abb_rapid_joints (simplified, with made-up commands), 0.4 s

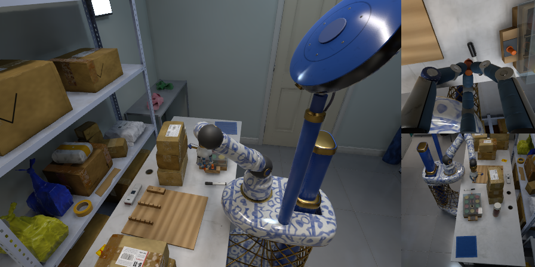R joints -40 46 -83 131 58 59 52, 358 -143 166, 1 1 -100, -66 -75 -1, 7, tips 0 -11 145, 11 6 146, -10 5 146. Torso joints 539. Base. Camera 148 797 1041, 19 -81 -56, -98 -21 -3
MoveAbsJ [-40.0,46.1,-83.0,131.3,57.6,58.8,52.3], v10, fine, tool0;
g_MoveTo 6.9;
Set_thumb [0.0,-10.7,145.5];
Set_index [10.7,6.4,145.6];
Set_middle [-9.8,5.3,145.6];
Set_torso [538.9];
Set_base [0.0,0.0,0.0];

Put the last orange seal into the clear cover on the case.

MoveAbsJ [-19.0,48.4,-78.3,119.4,55.9,62.4,46.8], v300, fine, tool0;
g_MoveTo 0.0;
Set_thumb [0.0,2.9,138.2];
Set_index [-7.6,-4.2,133.3];
Set_middle [8.9,-3.9,132.8];
